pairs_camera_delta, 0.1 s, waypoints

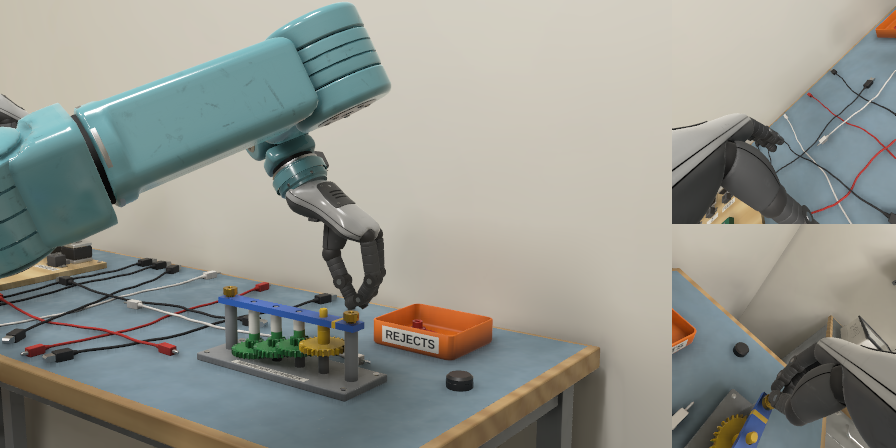R 17 85 1043, 1 98 18, 78 11 -62, 0, tips 20 45 121, 23 59 124, 6 54 123. L -448 -54 1298, 1 98 17, -62 14 -77, 96, tips 15 12 123, 21 -106 124, 4 -106 125. Base. Camera 375, -1 -98 -17

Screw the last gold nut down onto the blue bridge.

R: position x=-2 y=-3 z=-1 rotation rx=-0.1 ry=-0.5 rz=+0.1 grip=+26 thumb thumb_x=-5 thumb_y=-19 thumb_z=+3 index index_x=+1 index_y=+8 index_z=+1 middle middle_x=+0 middle_y=+13 middle_z=+2 | L: position x=+1 y=+0 z=+0 | base forward=+0 left=+0 turn_left=+0.0
